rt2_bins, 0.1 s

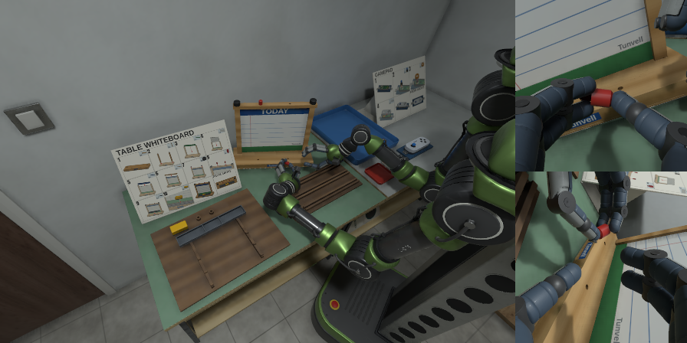R 541 -78 103, 79 54 -28, 35 -3 94, 34, tips 0 -26 146, 12 25 146, -12 25 147. L 597 -13 86, 60 -79 -12, -75 -51 -42, 13, tips 0 17 145, 12 -13 146, -12 -13 146. Base. Camera 233 686 874, 41 -55 -73, -80 -61 1

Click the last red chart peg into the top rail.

0 128 128 128 128 128 128 185 128 128 128 128 128 128 128 128 128 127 126 128 118 139 130 255 128 128 128 128 128 128 128 128 128 128 128 128
